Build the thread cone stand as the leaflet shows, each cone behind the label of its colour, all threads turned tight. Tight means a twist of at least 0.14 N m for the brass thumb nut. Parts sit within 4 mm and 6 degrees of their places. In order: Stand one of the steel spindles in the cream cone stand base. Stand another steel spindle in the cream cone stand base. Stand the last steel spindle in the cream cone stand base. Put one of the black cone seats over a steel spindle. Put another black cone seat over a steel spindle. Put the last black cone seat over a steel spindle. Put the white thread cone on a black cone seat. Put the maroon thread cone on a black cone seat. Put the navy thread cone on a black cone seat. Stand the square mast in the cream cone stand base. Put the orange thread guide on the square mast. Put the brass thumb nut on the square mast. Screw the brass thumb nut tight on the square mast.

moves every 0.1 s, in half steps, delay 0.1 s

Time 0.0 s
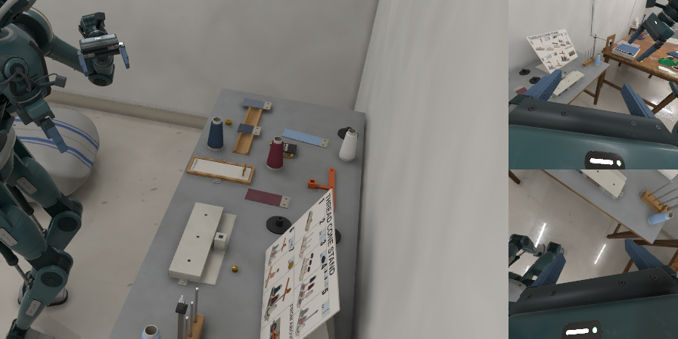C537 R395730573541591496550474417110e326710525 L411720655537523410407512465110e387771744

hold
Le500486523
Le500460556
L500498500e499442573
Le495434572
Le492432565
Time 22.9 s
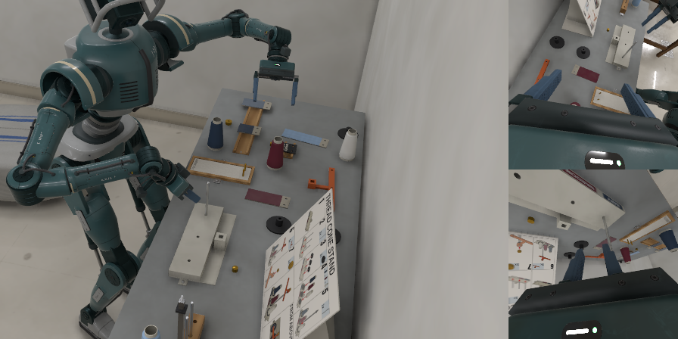C537 R482776586548579537439500579034e384744548 L537746671497570429400500504110e505728774

R498500415473462525500
R498498415472462523500
R499498413468464521500
R499498413467464520500
R499498410465464519500
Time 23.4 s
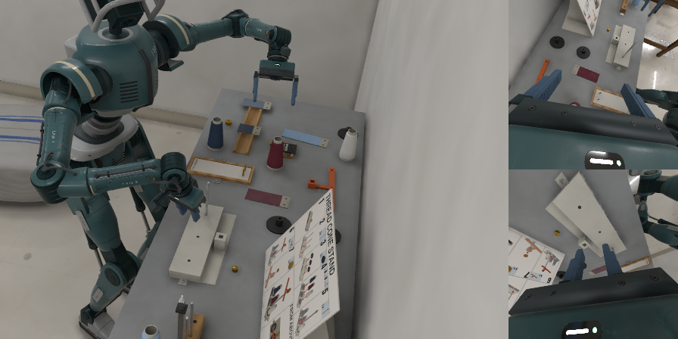C537 R482775563517595526415501552034e399740547 L537746671497570429400500504110e505728774

R501496407463464514500e537468501
R504496407463464512500
R505494405461462510500
R507494407461462508500
R507494407459464504500
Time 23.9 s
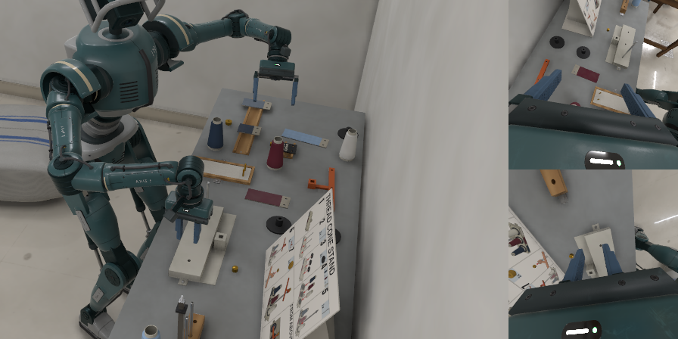C537 R482774539500600497402501520034e409733548 L537746671497570429400500504110e505728774

R509494408460464499500
R510494406461464498500
R513496406460462496500
R513498406459462494500
R513502409462464490500
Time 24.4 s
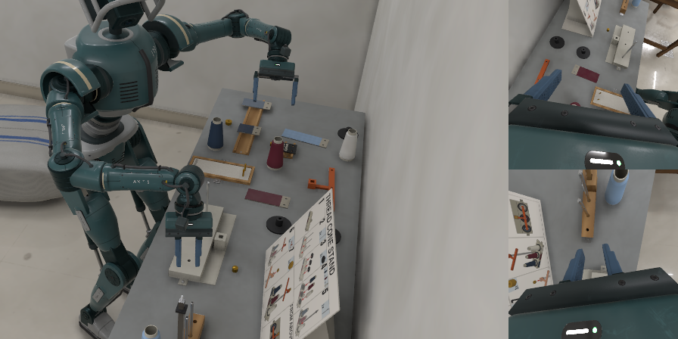C537 R485772514506593463401501485034e408730547 L537746671497570428400500504110e505728774

R516510418466466489500
R516520434472472491500
R513522454481480492500
R507514478489490494500
R502506494495496496500
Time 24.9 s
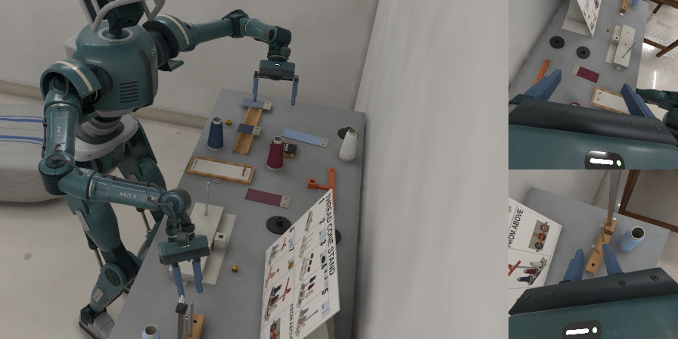C537 R488775495525579445409501459034e403733546 L537746671497570428400500504110e505728774

hold
hold
hold
R504516495
R507532491
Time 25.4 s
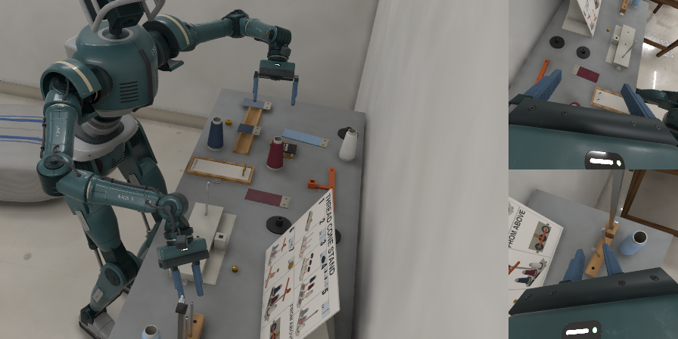C537 R489775494528578443409501458034e402733546 L537746671497570428400500504110e505728774

R508544486
R507544485
R504538488
R506528492
R501518496
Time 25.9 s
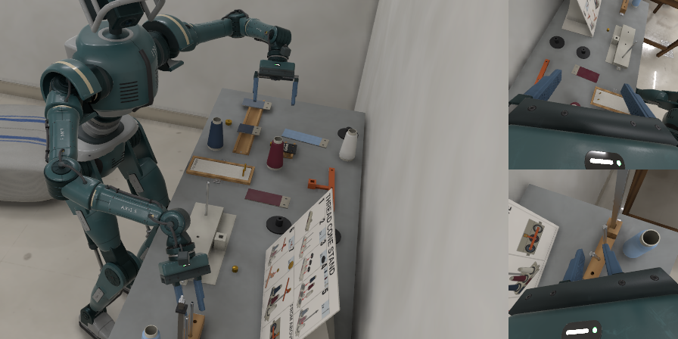C537 R490785491527578443409501458034e405737548 L537746671497570429400500504110e505728774

R501506498
R500500500
hold
R500500500
hold
R500500500500500500466
hold
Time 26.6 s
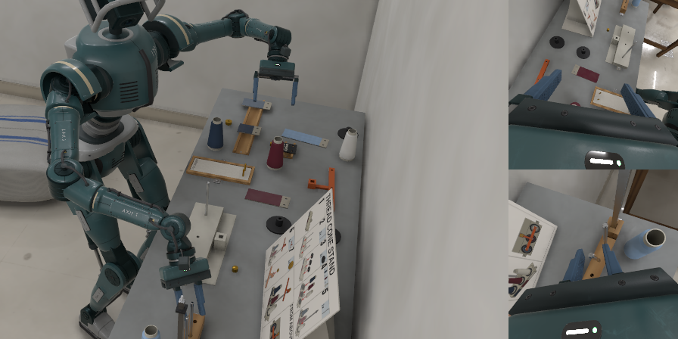C537 R491788490528578443409501458034e406738548 L537746671497570428400500504110e505728774

hold
hold
hold
hold
R500496500
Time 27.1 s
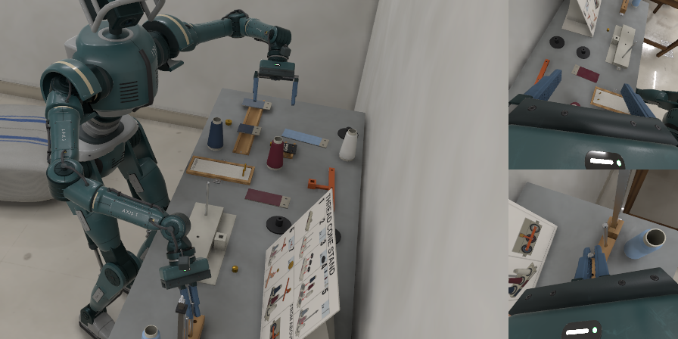C537 R491788490528578443409501458007e406738548 L537746671497570428400500504110e505728774

R500478500
R500454503
R500442523500492500500e482470491
R500444548502484501500
R499460576502478501500
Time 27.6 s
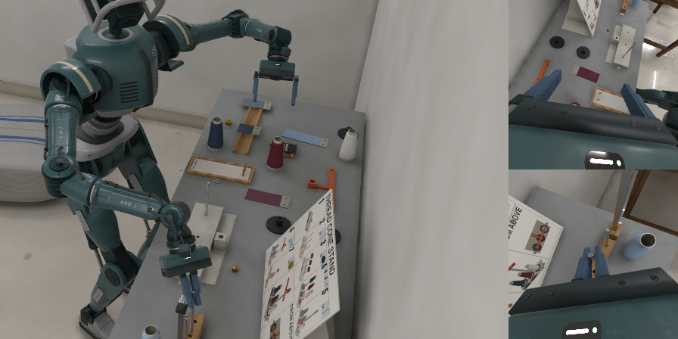C537 R491778493530577444411501454007e404735547 L537746671497570429400500504110e505728774

R500478594500474500500
R500490604500472500500
R500496607500472500500
R500500607502472501500
R500502607502470501500
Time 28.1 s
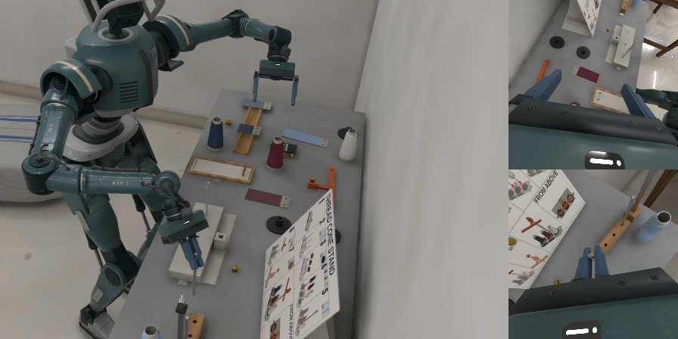C537 R491774520542577453425500434007e393732545 L537746671497570428400500504110e505728774

R500500607503470500500
R499500608501472498500
R502500608500472500500
R500502607500472500500
R500500607502470501500
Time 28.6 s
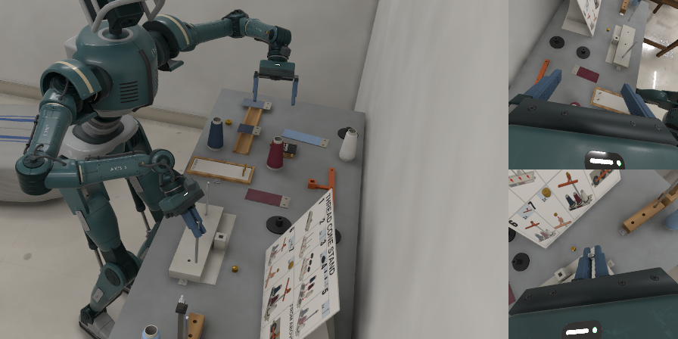C537 R490773549553577466445501416007e389733545 L537746671497570428400500504110e505728774

R500502607502470501500e517496501
R500506607500472500500e520504500
R501514602500472500500e526510503
R501524577500478500500
R500530548501484498500
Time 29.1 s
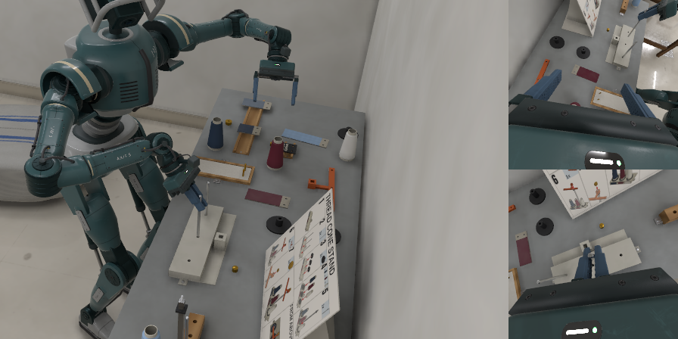C537 R490776577560578481469500405007e394734546 L537746671497570428400500504110e505728774

R499522524
R498510509
R500502503500498500500
R500500500
hold
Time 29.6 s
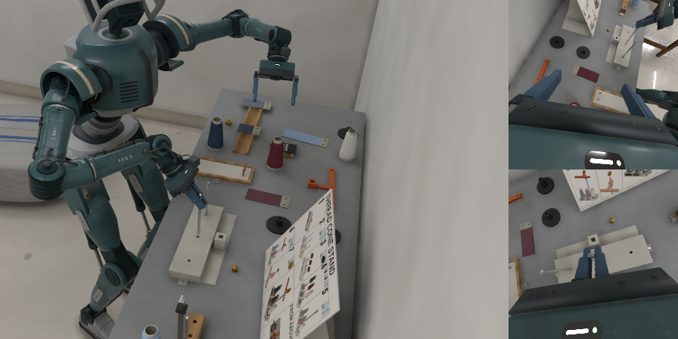C537 R490780581561577485474501403007e395737546 L537746671497570428400500504110e505728774

hold
R499504502
R499510502
R499514502
R498514499
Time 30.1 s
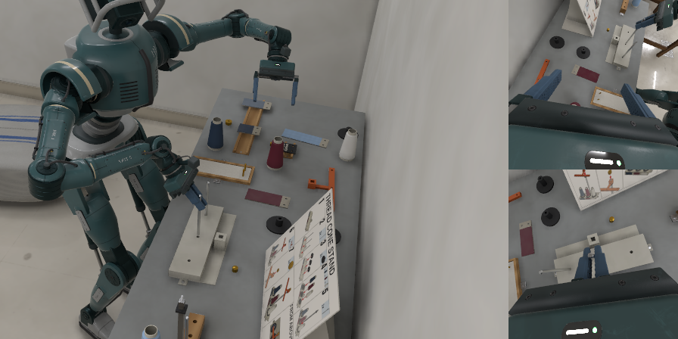C537 R490781581562577484474501403007e395737546 L537746671497570428400500504110e505728774

R500514500
R500514500
R499520502
R499526502
R500522500
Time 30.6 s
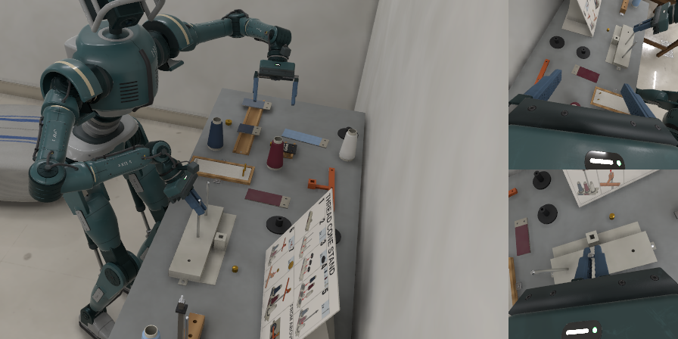C537 R489786582561577484474501403007e395739547 L537746671497570428400500504110e505728774

R500512500
R500506500
hold
hold
R500502500500500500527
hold
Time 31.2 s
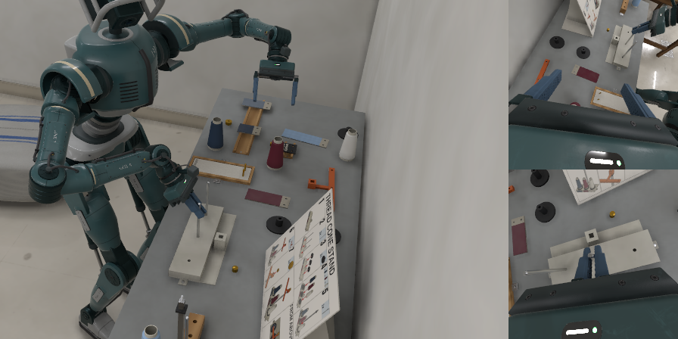C537 R490788582561577484474501403008e395740547 L537746671497570428400500504110e505728774

hold
R500500500
hold
hold
R494488501
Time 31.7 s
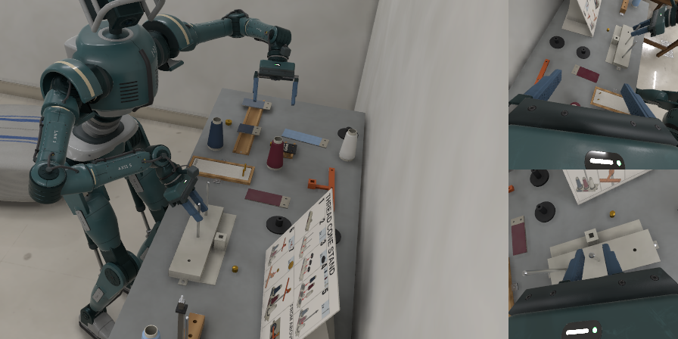C537 R490788581562577484474501403034e395740547 L537746671497570428400500504110e505728774

R485468503
R478442503500502500500
R476420499500506500500
R484424472500514500500
R496450431500524500500
